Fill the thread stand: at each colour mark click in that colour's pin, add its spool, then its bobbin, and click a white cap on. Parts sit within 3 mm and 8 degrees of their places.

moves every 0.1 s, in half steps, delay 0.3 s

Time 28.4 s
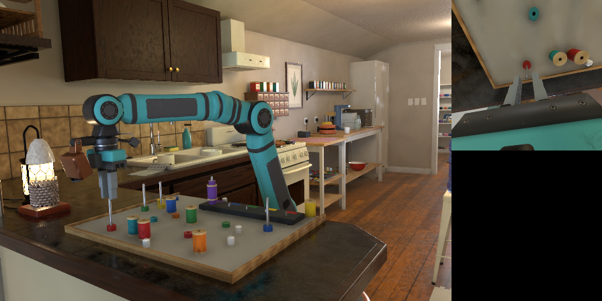C507 R418558498500600500581500441023

R497570500
R497554500
R496534501
R496518501
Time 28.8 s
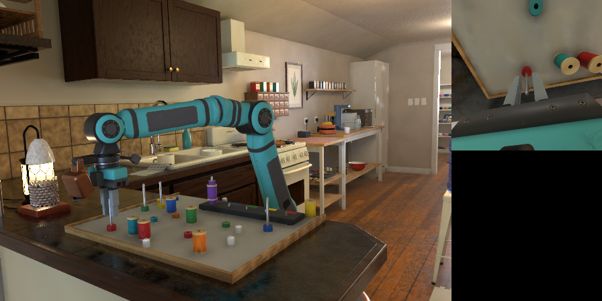C507 R418571498500600500581500441023

hold
hold
R498504501500500500477
hold
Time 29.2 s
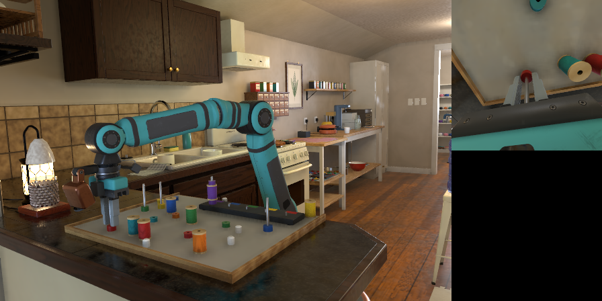C507 R418576498500600500581500441023

hold
hold
R496502501
R497488500
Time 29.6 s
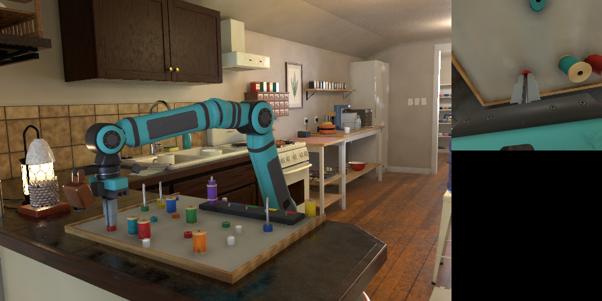C507 R418576498500600500581500441006

R500468500
R521444502
R547428503
R581432505
R609448507
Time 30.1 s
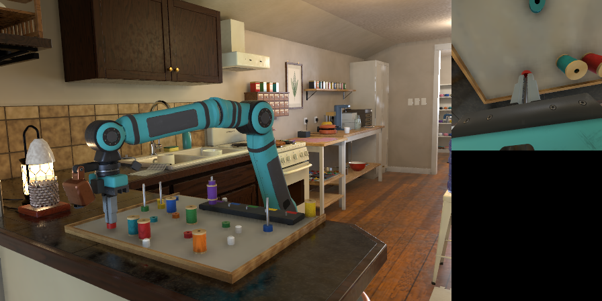C507 R418573498500600500581500441006

R626472506
R634486506
R635496505
R635498505
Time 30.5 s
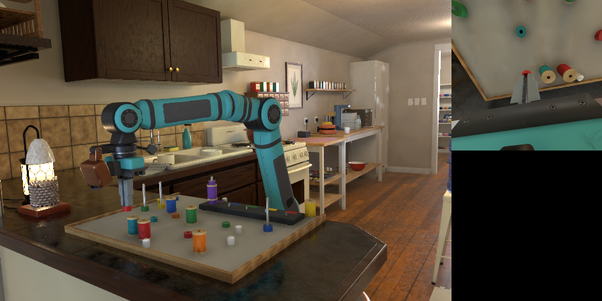C507 R432562499500600500581500441006

R636498506
R636498507
R636498507
R636498506
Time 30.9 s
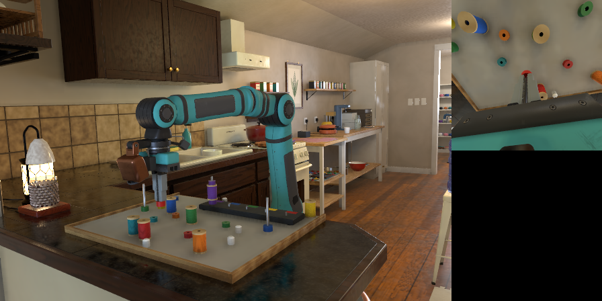C507 R452561499499600500581501441006

R635498508
R635498508
R636498507
R635498505
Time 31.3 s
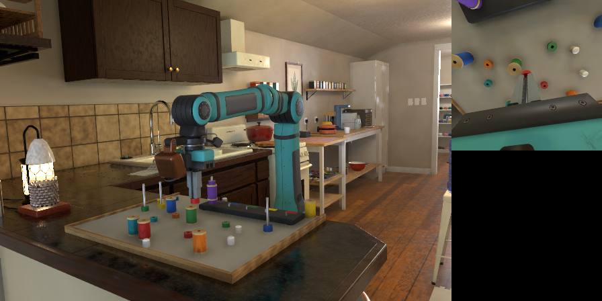C507 R478560500499600500581501441006

R635498505
R635496505
R636500507
R636504506
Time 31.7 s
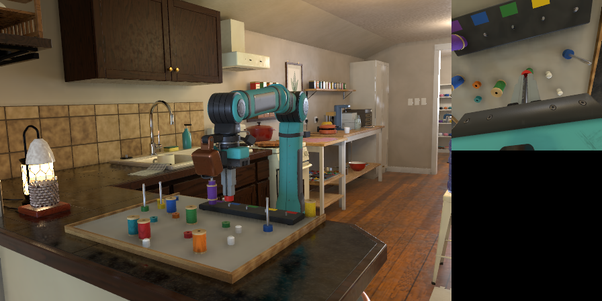C507 R501559502499600500581501441006

R626516506
R611528506
R577536503
R543538501
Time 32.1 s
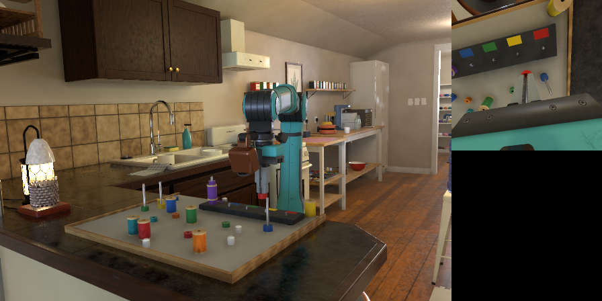C507 R524559503499600500581501441006

R516528498
hold
hold
hold
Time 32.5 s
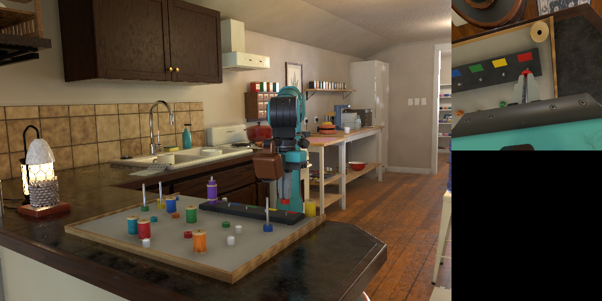C507 R537563503499600500581500441006

R496502501
hold
hold
hold
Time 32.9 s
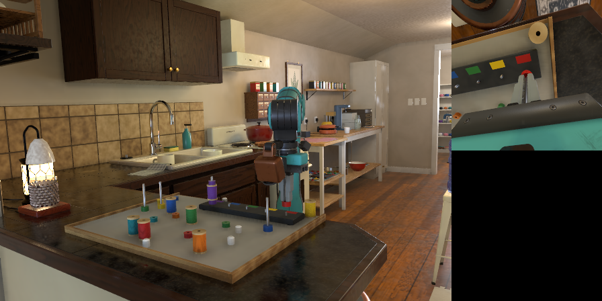C507 R538565503500600500581500441006

R494502499
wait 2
R496514501
R496526501
R496534501
R494536499
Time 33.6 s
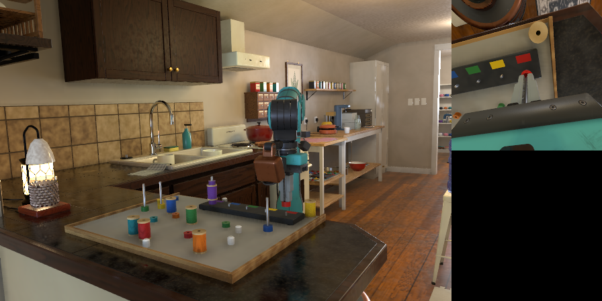C507 R538565503500600500581500441006

R496534501
R496534501
R496542501
R496550498
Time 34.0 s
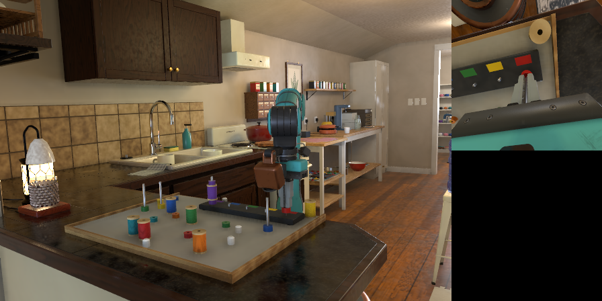C507 R538570503500600500581500441006

R496546498
hold
hold
hold
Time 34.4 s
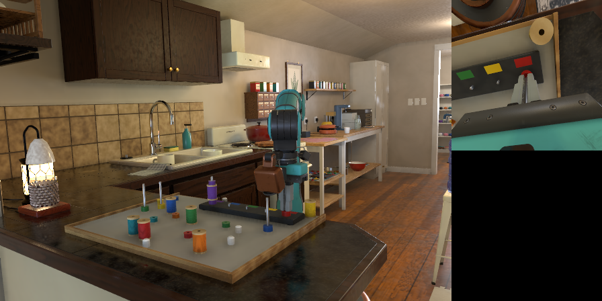C507 R538572503500600500581500441006

R494524499
R494508499502500499518
R494502499
hold
hold
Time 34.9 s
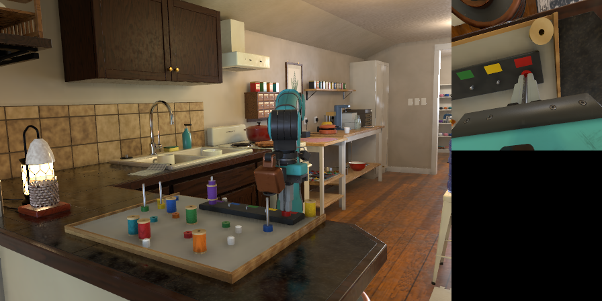C507 R538572503500600500581500441006

R498500504
R498486504
R498466504
R497430502
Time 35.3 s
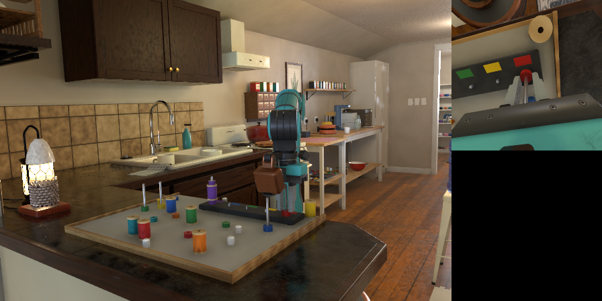C507 R537572503500600501581500441024

R494402502
R488392504
R474404509
R445436523500498500500
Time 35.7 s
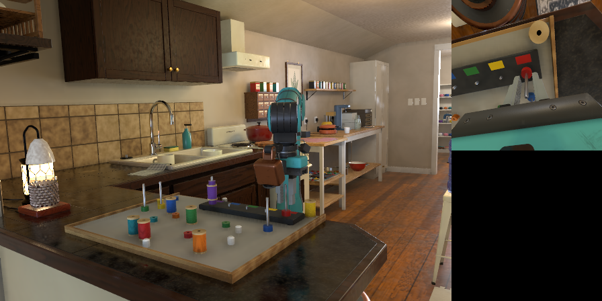C507 R538565503500600500581500441024

R412466539500494500500
R389488554500492500500
R377500561500490500500
R371506563500488500500
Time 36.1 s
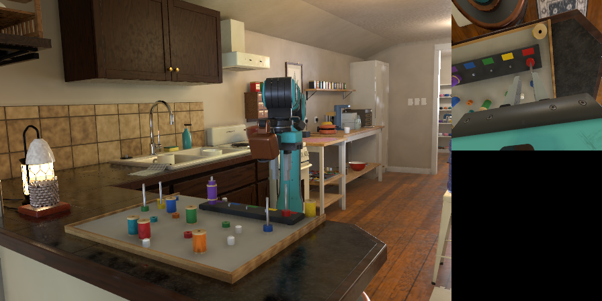C507 R533550505500600500581500441024

R368508563500486500500
R369510562500484500500
R369510563501484502500
R368510564501484502500
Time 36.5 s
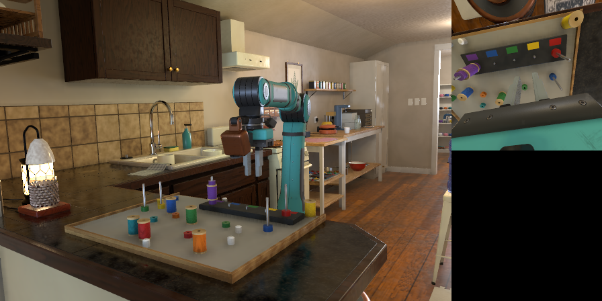C507 R514549515501600500584499446024

R369508565501484502500
R368508563501482502500
R368508562501482502500
R368510563503484501500
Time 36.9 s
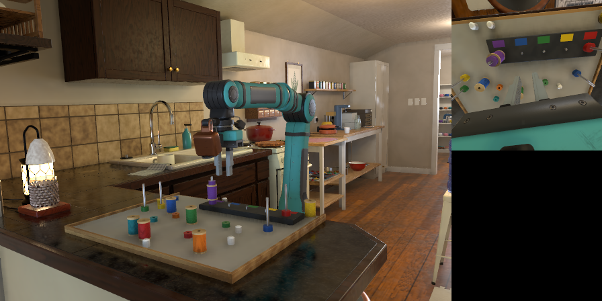C507 R493550525501600499589499454024

R368510563503486501500
R370510563502486499500
R370510562500486500500
R376514561500488500500
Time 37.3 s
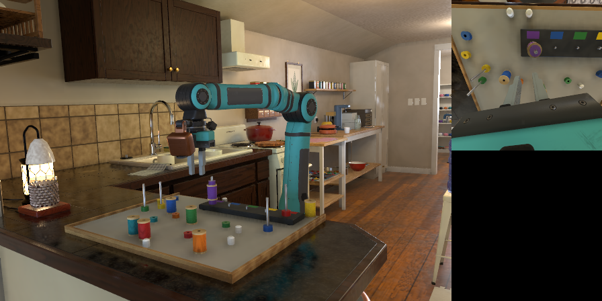C507 R475550534500600499592499462024

R388520556501490502500
R416526540
R445528526
R472524511
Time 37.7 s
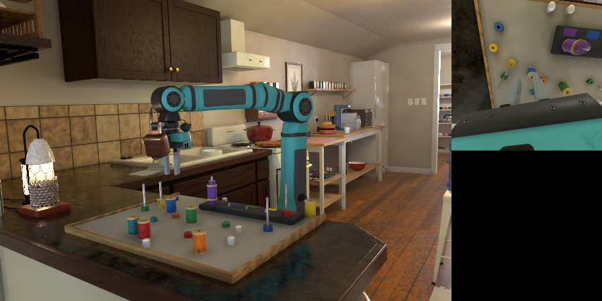C507 R452552546501600499595499469024

hold
hold
hold
hold
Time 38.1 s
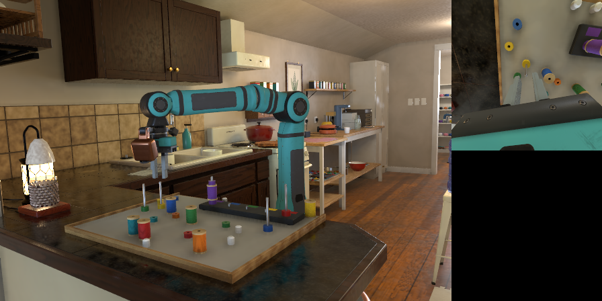C507 R443555550500600500596500471024

R496520501
R496536501
R496558501
R496572499
R498580501
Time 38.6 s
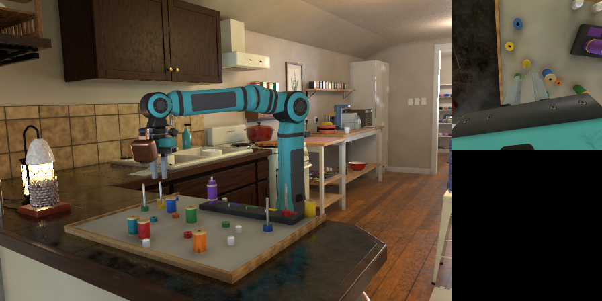C507 R443556550500600500596500471024

R498580501
R498568501
R498554501
R498534501
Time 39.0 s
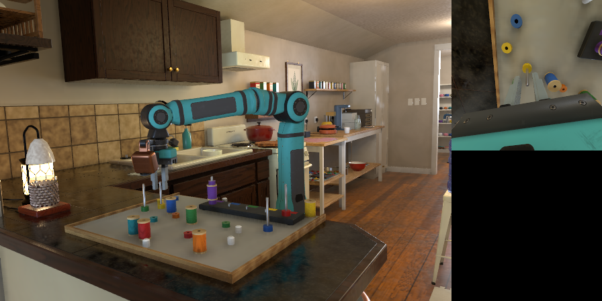C507 R443566550500600500596500471024

R496520499
hold
hold
hold
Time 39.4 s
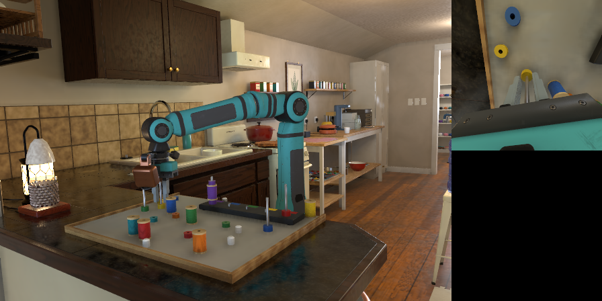C507 R443575550500600500596500471024

R498502501500498500476
hold
hold
R496504501
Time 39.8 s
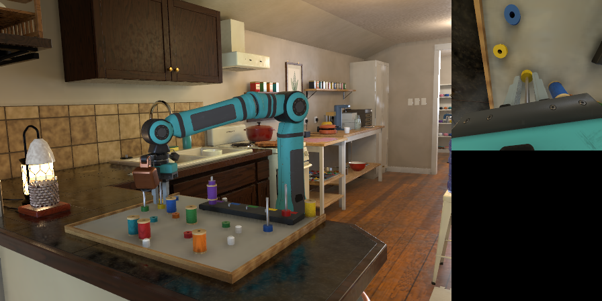C507 R443576550500600500596500471024

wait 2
R498496501
R498480501
R503452497
R514420492500502500500
